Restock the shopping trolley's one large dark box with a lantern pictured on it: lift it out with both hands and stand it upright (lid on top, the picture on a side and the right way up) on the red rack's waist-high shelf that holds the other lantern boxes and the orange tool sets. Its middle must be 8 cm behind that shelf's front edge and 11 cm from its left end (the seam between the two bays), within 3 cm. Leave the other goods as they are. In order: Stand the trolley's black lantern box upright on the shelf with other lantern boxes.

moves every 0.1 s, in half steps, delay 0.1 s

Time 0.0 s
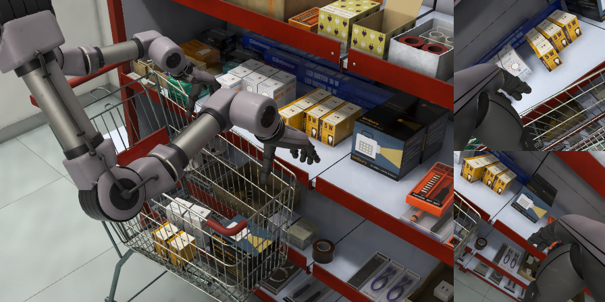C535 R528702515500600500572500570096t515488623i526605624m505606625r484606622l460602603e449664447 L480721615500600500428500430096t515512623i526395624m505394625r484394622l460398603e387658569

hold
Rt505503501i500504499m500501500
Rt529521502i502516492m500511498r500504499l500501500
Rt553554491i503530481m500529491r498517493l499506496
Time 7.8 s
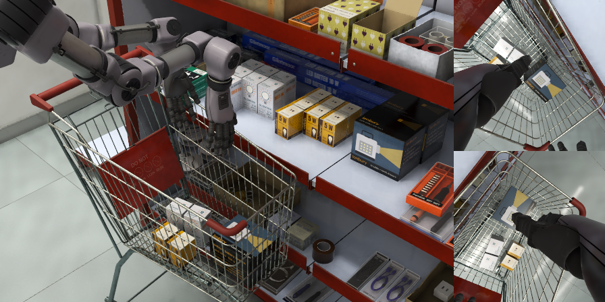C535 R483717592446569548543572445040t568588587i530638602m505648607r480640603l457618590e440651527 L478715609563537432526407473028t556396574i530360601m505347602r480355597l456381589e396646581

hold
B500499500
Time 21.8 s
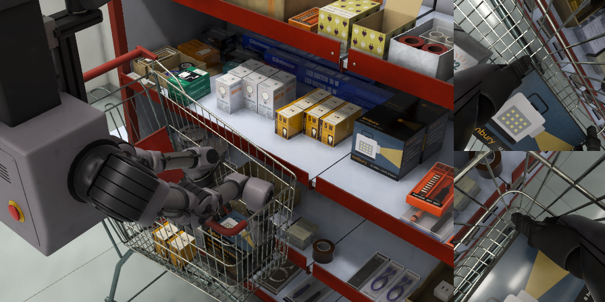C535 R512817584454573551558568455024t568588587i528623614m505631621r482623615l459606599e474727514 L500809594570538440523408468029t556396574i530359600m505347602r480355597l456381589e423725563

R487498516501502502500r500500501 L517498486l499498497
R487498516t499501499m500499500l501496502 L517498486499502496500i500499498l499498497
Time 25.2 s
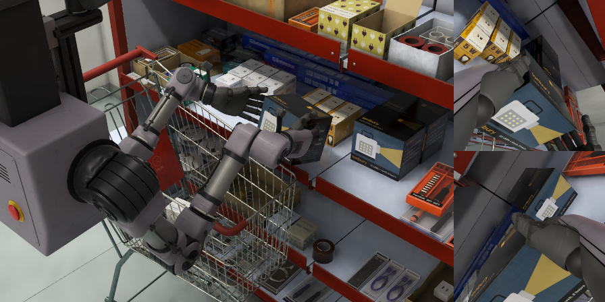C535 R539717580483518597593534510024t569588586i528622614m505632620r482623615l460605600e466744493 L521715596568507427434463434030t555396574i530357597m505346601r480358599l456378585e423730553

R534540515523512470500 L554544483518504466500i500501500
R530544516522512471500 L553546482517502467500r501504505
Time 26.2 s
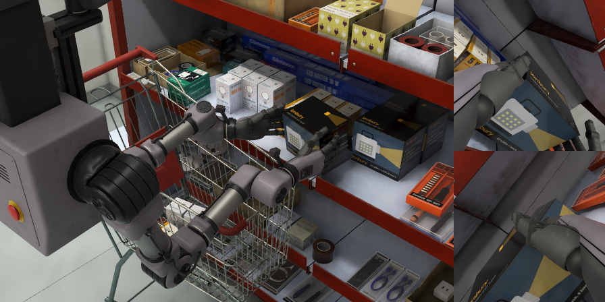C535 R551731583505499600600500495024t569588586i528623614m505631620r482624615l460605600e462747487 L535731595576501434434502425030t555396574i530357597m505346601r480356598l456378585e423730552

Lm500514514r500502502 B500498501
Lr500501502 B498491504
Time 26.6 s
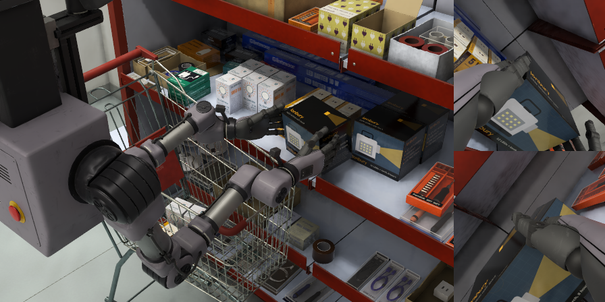C535 R552731583504499600600500496023t569588586i528622614m505631621r482623615l460605600e463747486 L535731595576501435435502424030t555396574i530357597m505346601r480355598l456378585e423730551

Rr500495502 L513496479r500501501 B493454517
B492445522
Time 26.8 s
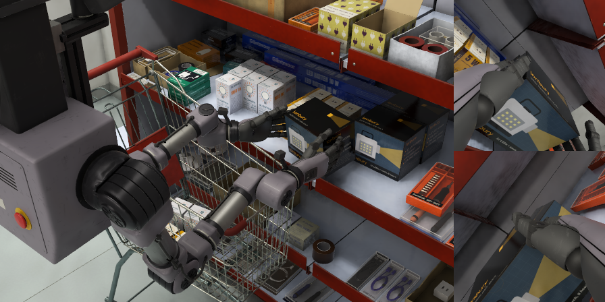C535 R554731580502499600600500498024t569588586i528622614m505631621r482623615l460605600e467747483 L538731591577501437437501423030t555396574i530357597m505346601r480355598l456378585e426730547

Ri500497501 Lm500515514 B491439524
B491435525
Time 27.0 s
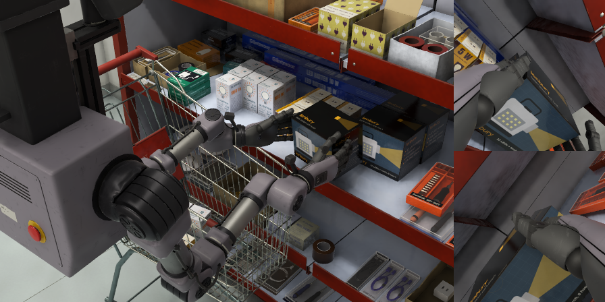C535 R560731575499499600600500501024t569588586i528623614m505631621r482623615l460605600e474747476 L543731586579501439439501421030t555396574i530357596m505346601r480355598l456378585e432730539

Lr500501500 B490434526
Li500502502 B490434526
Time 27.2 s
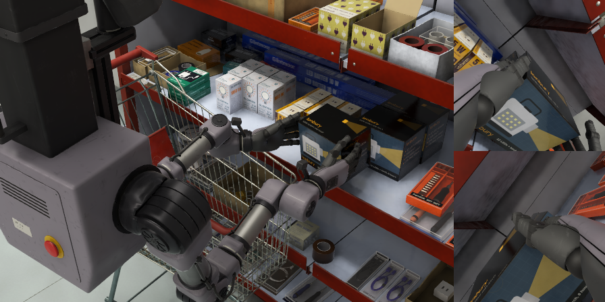C535 R565731570495499600600500505024t569588586i528622614m505631621r482623615l460605600e483747468 L548731581582501442442501418030t555396574i530357596m505346601r480355598l456378585e439730529

L508494487501510497500r500502501 B491439524
Li500502503r500502502 B492444522
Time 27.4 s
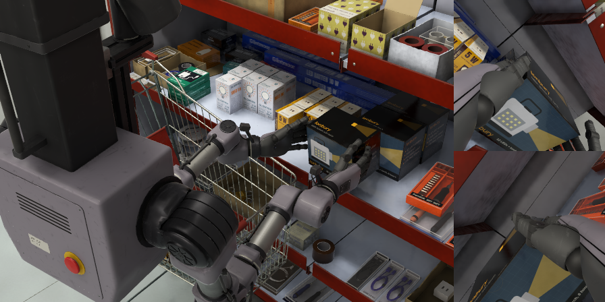C535 R571731565491499600600500509024t569588586i528622614m505631621r482623615l460605600e492747461 L553731575584501445445501416030t555396574i530357597m505346601r480356597l456378585e446730520

Lm500516514r500501501 B493453518
B495465514
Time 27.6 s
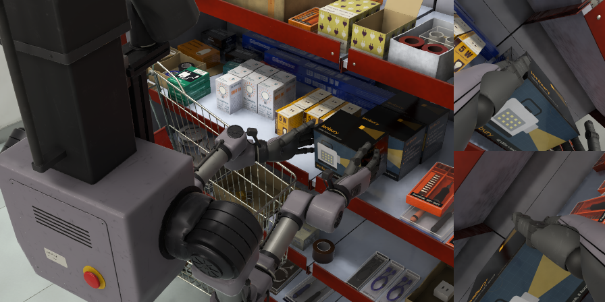C535 R576731562488499599599500512024t569588586i528622614m505631621r482623615l460605600e501747454 L558731571585500448448502415030t555396574i530357597m505346602r480356597l456378585e452730512

L506496491 B496478509
Li500501501r500501501 B498490504
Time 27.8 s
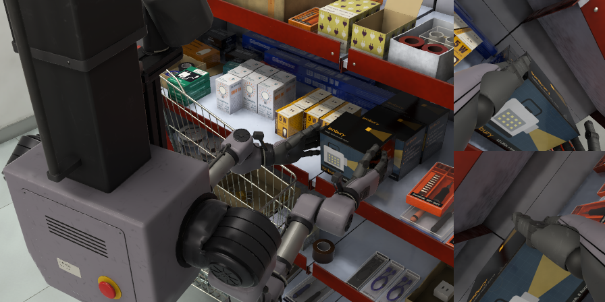C535 R579731559487500599599500513024t569588586i528623614m505631621r482623615l460605600e507747450 L561731568586500450450502414029t555396574i530357598m505347602r480356598l456378585e457730507

Rr500496503 Lm500516514
hold
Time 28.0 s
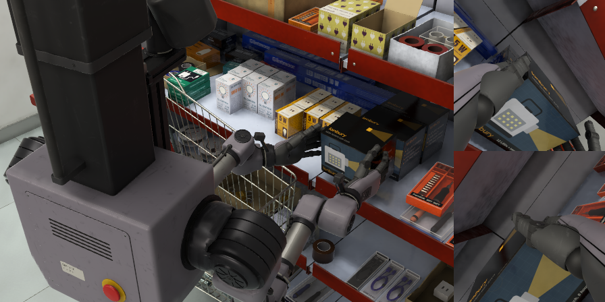C535 R579731559486499599599500514024t569588586i528623614m505631621r482623615l460605600e509747449 L561731568587500450450502413029t555396574i530357597m505347602r480356598l456378585e459730505

Lm500516515
Ri500497502 Lm500517515
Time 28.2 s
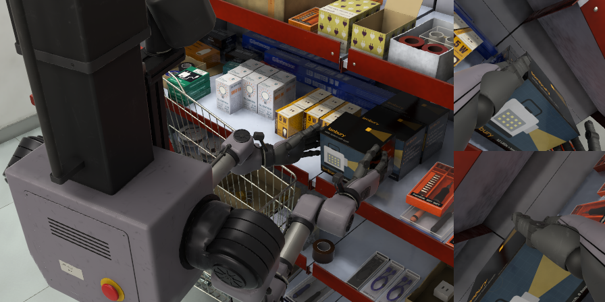C535 R579731559486499599599500514024t569588586i528623614m505631621r482624615l460605600e509747449 L561731568587501450450502413029t555396574i530357597m505347602r480356598l456378585e458730505

hold
Lm500516515
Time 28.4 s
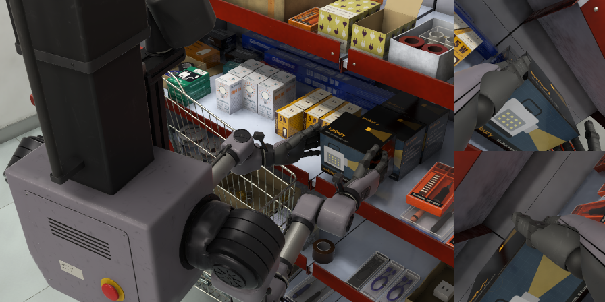C535 R579731559486499599599500514024t569588586i528623614m505631621r482624615l460605600e509747449 L561731568587500450450502414029t555396574i530357597m505347602r480356598l456378585e458730505

hold
Rr500495503
Li500501500r500500502
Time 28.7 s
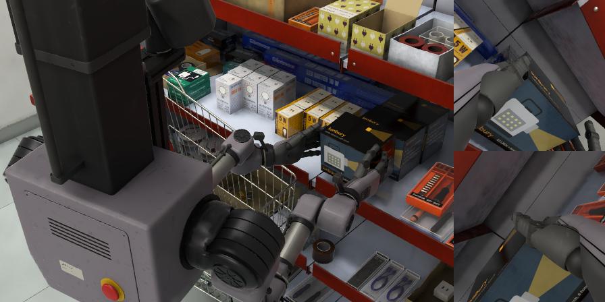C535 R579731559486499599599500514024t569588586i528623614m505631621r482624615l460605600e509747449 L561731568587500450450502413029t555396574i530357597m505347602r480356598l456378585e458730505

Rr500494503 Lm500516515
R499498510500494500500 L514498488499510498500
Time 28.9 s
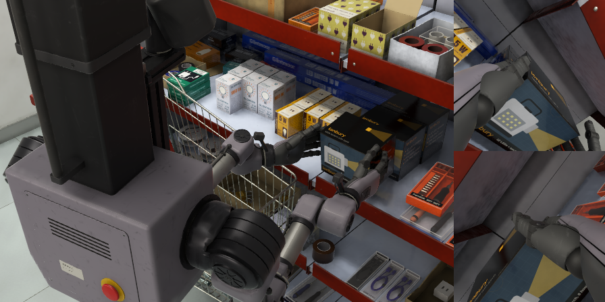C535 R579731559486499599599500514024t569588586i528623614m505631621r482624615l460605600e509747449 L561731568587500450450502414029t555396574i530357597m505347602r480355598l456378585e458730505

R507502510497496502500 L521502488496510501500i500502502
R517508511494496506500 L528508488492510503500r500502502
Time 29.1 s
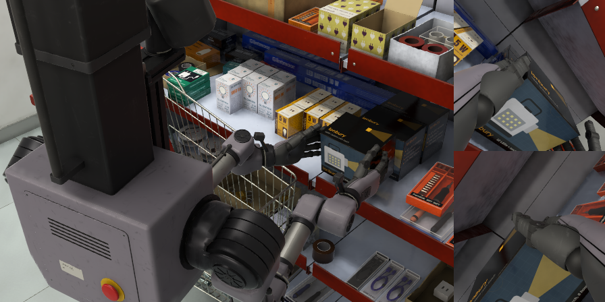C535 R579731559486500599599500514024t569588586i528623614m505631621r482624615l460605600e509747449 L561732568587500450450501413029t555396574i530357597m505346602r480355598l456378585e459730505

R521516510493494507500 L535514488490510507500r500501501
R519522511493494507500 L534518489492510506500i500501502
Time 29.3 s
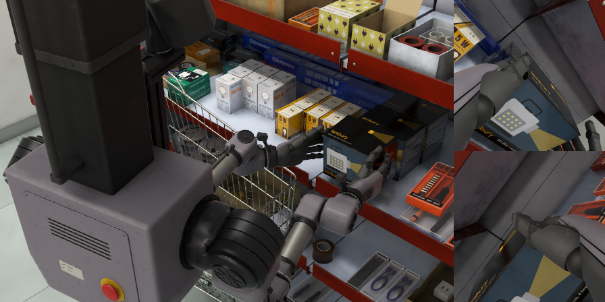C535 R582733559487503599599503513024t569588586i528623614m505631621r482624615l460605600e510747449 L563733568587500450450497413029t555396574i530358597m505347603r480357599l456378585e460729506

R511524509495494503500 L525520488494510502500i500501502
R501522509 L516520487m500515514
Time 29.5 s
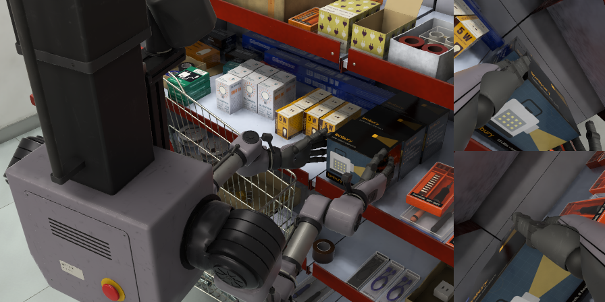C535 R584735559486505599599506513024t569588586i528623614m505631621r482624615l460605600e513747449 L566736568587501450450493414029t555396574i530358598m505347603r480356599l456378585e461727507

R497518509m500488505 L510516486i500499500r500499499
R497512509 L510510486
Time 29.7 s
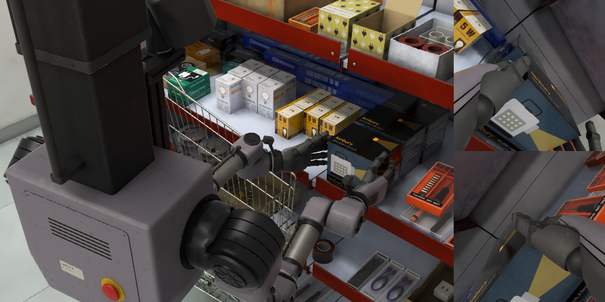C535 R584738559486506599599506514024t569588586i528623614m505631621r482624615l460605600e514747448 L566738569587501450450492414029t555396574i530358598m505347603r480356599l456378585e461727508

R497506509 L511504488r500499498
R497504509i500498502 L509500489i500502502m500515514
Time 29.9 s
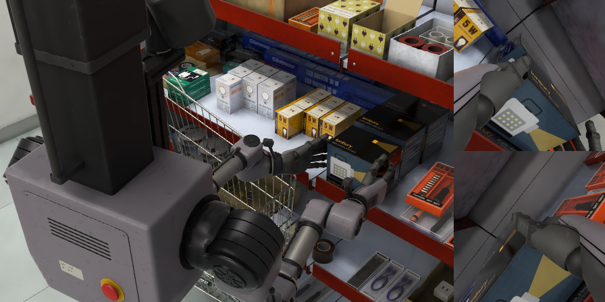C535 R584739559486506599599506514024t569588586i528623614m505630620r482623615l460605600e514747448 L566740568587501450450492414030t555396574i530356597m505346602r480355598l456378585e461727509

R497504509 L508500487r500500499
Rm500489506 L508500487r500499498
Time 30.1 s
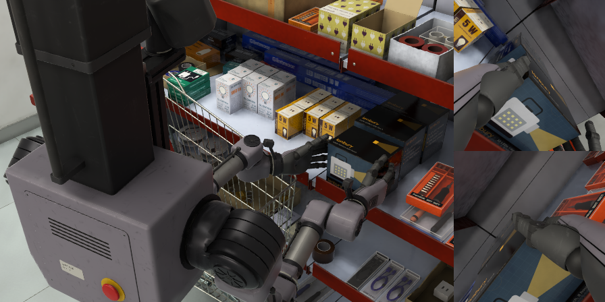C535 R584740560486506599599506514024t569588586i528623614m505631620r482623615l460605600e514747448 L566740569587501450450493414029t555396574i530357598m505347602r480356599l456378585e461726509

Li500499499
R494496509i500496502 Li500500499m500515513r500499497
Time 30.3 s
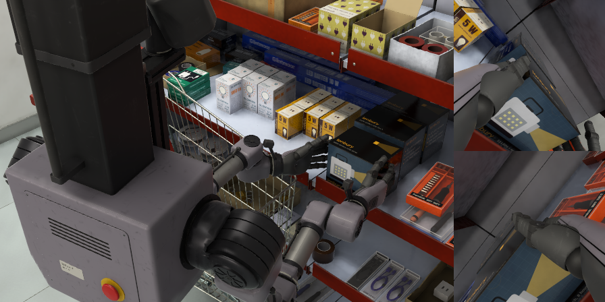C535 R585740560486506599599506514024t569588586i528624614m505631620r482623615l460605600e514747448 L566740569587501450450493414029t555396574i530357598m505347602r480356599l456378585e461726509

Li500499499r500499496
Lr500498495
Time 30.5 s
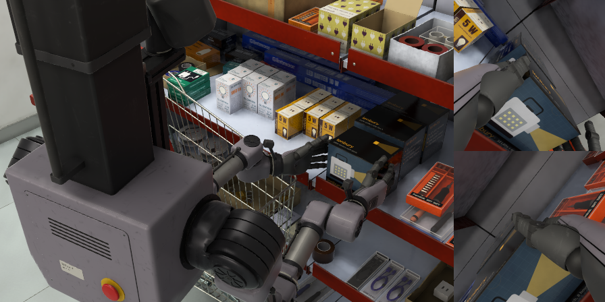C535 R584740560486506599599506514024t569588586i528624614m505631621r482623615l460605600e514747448 L566741569587501450450493414029t555396574i530357597m505347602r480356599l456378585e461726509

R497498507i500496501 L505496489r500497494
R501498504r500495502 L501496494i500501501r500499499
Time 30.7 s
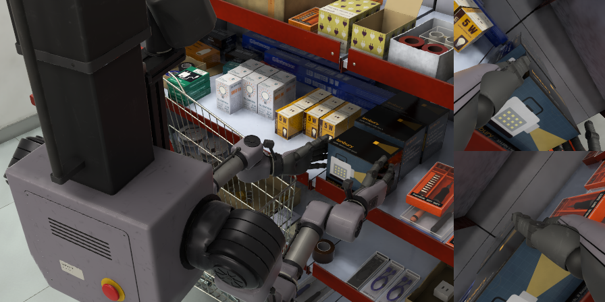C535 R584740560486506599599506514024t569588586i528623614m505631621r482623615l460605600e514747448 L567741568587501450450493414030t555396574i530356596m505346601r480355595l456378585e461726509

R504496499 L494496502r500502503
R510494493 L485496510m500515514r500502504
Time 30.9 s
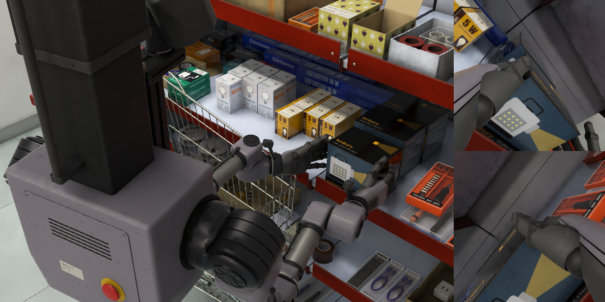C535 R585741559486506599599506514022t569588586i528621614m505629622r482621616l460605600e514747448 L566740569586501449450493414029t555396574i530357597m505348603r480353594l456378585e461726510

R515492483i500503498m500498501r500503499l499504498 L477494513m500514512
R517490474i501510494m500506497r499511494l498508495 L471490514m500511509
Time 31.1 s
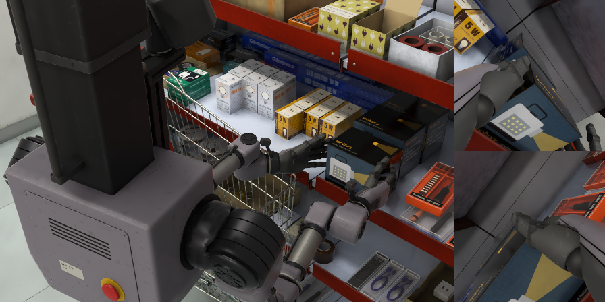C535 R586740558485506599599506515020t569588586i528620615m505626623r483619617l460605600e515747447 L564740570586500448448493415025t555396574i530357597m505355610r480355596l456378585e460726511

R513486465500498500500i501505498m500503499r499506497l500502499 L466486511m500508506
R500482457i501507496m500511493r499508495l499503498 L457482500m500496497
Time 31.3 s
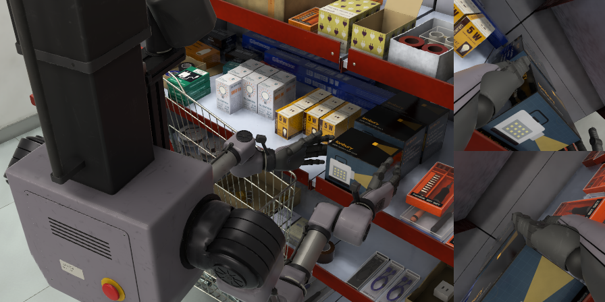C535 R588739555484505599599506515025t569588586i528627611m505629622r482627613l458610596e517748445 L561739572585500447447493415021t555396574i530357597m505363616r480355597l456378585e458727512

R485476450i500502499r500503498l500501500 L449476486500502500500m500488490
R472474447i501506495m500512491r499507495l499505496 L447472471m500487488
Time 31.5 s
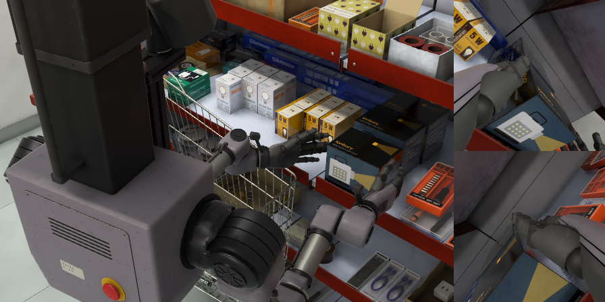C535 R587737551484506599599506515028t569588586i529629610m505634619r482630612l458610596e517749441 L556737572585500447447493416022t555396574i530357597m505361615r480355597l456378585e456729511

R468474452i500502498m500505497r500502498l500501499 L453472466m500490491
R470476462i501505496m500506495r499505496l499503497 L463476470m500494494
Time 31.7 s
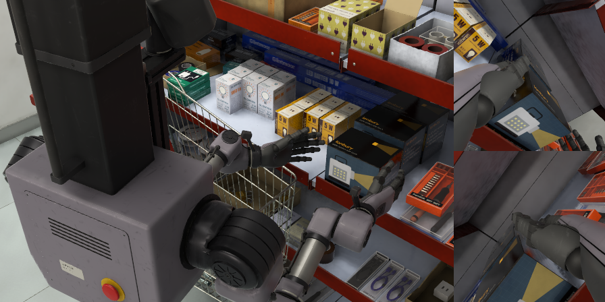C535 R584734545484506599599506515033t569588586i529632608m505640614r481633609l458613595e515751437 L551734568585501447447493416027t555396574i530357597m505351606r480355597l456378585e453734506

R479482476i501507494m500507494r499507494l499505495 L474482479
R491490489i501509491m500510490r499510491l498508492
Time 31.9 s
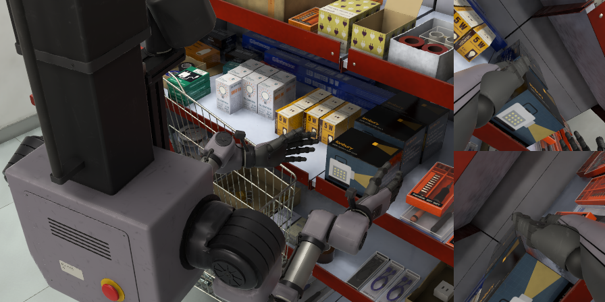C535 R581732541484506599599506515036t569588586i529634606m505643612r481635607l458614594e512752433 L547732565585501447447493416029t555396574i530357597m505348603r480355597l456378585e451737501

Ri501510490m500511488r499510489l498509491
Ri501508491m500509490r499508491l498507492
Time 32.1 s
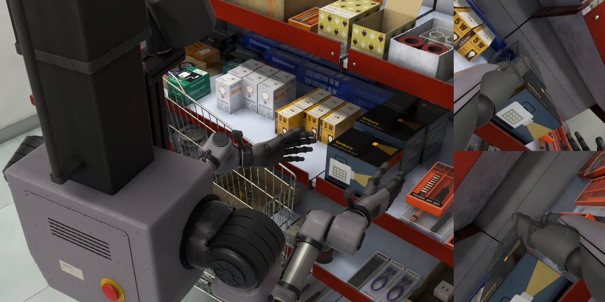C535 R580731540484506599599506515042t569588586i530640600m505650606r480642601l456620588e511752432 L546731565584500446447493416029t555396574i530357597m505347602r480355597l456378585e451738499

hold
L499500498
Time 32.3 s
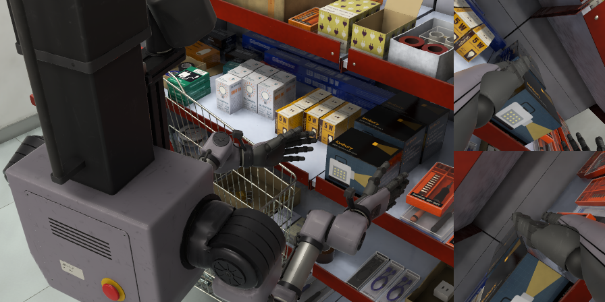C535 R581731541484506599599506516048t569588586i531646594m505656599r480647596l455624583e511752432 L546731565584500446446493416029t555396574i530357597m505347602r480355597l456378585e451738499

hold
R500500500
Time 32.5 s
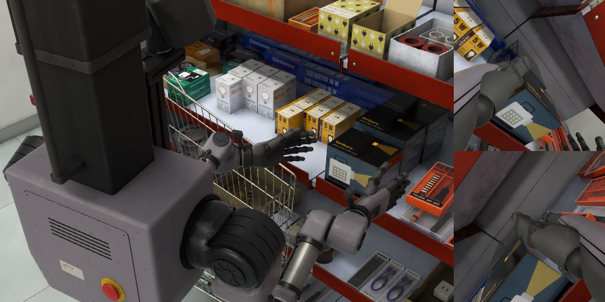C535 R581731541484506599599506516048t569588586i531646594m505657598r480648594l455625582e511752432 L546731565584500446446493416029t555396574i530357597m505347602r480355597l456378585e451738499

hold
hold
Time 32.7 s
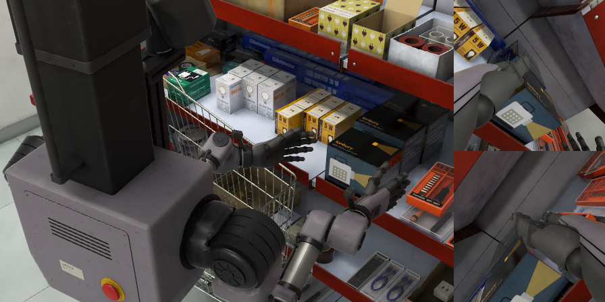C535 R581731541484506599599506516048t569588586i531646594m505657598r480648594l455625582e511752432 L546731565584500446446493416029t555396574i530357597m505347602r480355597l456378585e451738499

hold
hold
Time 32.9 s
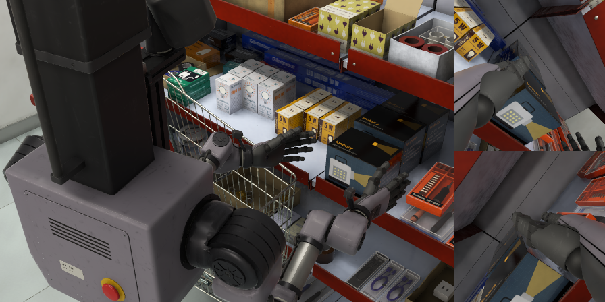C535 R581731541484506599599506516048t569588586i531646594m505657598r480648594l455625582e511752432 L546731565584500446446493416029t555396574i530357597m505347602r480355597l456378585e451738499

hold
hold
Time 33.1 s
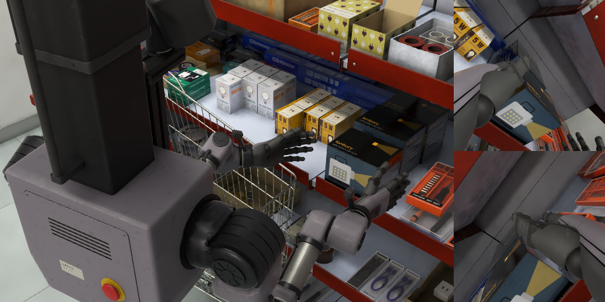C535 R581731541484506599599506516048t569588586i531646594m505657598r480648594l455625582e511752432 L546731565584500446446493416029t555396574i530357597m505347602r480355597l456378585e451738499

hold
hold
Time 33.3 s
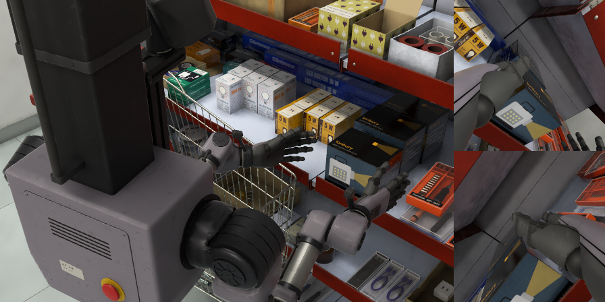C535 R581731541484506599599506516048t569588586i531646594m505657598r480648594l455625582e511752432 L546731565584500446446493416029t555396574i530357597m505347602r480355597l456378585e451738499

done
